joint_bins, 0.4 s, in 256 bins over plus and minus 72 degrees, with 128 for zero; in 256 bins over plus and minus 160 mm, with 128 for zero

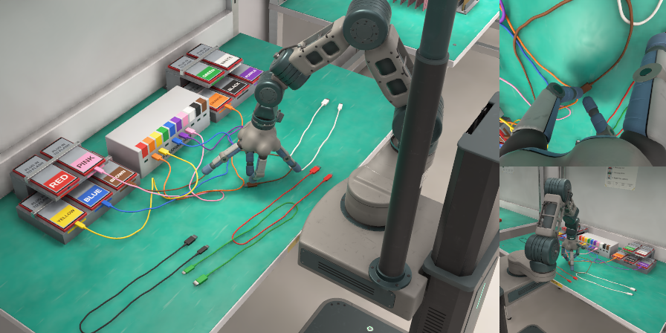R joints 92 -113 25 117 -6 30 -116, 407 1 40, 11 14 -98, -76 65 1, 6, tips 0 -12 157, 124 0 138, 0 13 158, -124 0 138. Torso joints 562. Base. Camera -368 1107 1201, 44 -62 -64, -82 -58 0

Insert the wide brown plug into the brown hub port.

127 129 132 129 128 123 127 10 128 128 128 128 128 128 128 128 128 128 128 128 128 128 128 128
